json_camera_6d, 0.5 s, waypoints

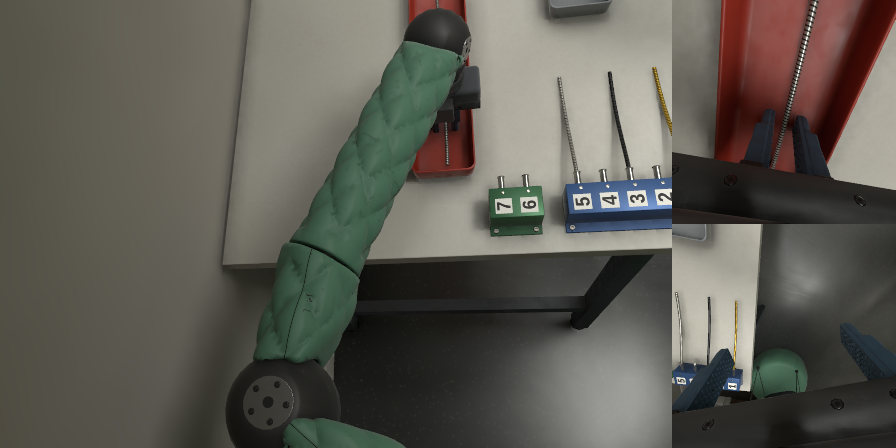R 564 -373 662, 23 36 91, 92 -39 -8, 110. L 181 -167 943, 23 35 91, 97 -5 -22, 20. Camera 1672, -23 -36 -91
{"right": {"position": [0.564, -0.373, 0.662], "rotation": [-0.326, -0.848, 0.418, 0.918, -0.390, -0.076], "gripper": 0.110}, "left": {"position": [0.181, -0.167, 0.943], "rotation": [0.030, -0.935, 0.354, 0.973, -0.053, -0.223], "gripper": 0.020}}

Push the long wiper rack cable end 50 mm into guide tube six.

{"right": {"position": [0.564, -0.373, 0.662], "rotation": [-0.326, -0.849, 0.417, 0.918, -0.390, -0.077], "gripper": 0.110}, "left": {"position": [0.180, -0.171, 0.933], "rotation": [0.030, -0.935, 0.353, 0.973, -0.053, -0.224], "gripper": 0.000}}
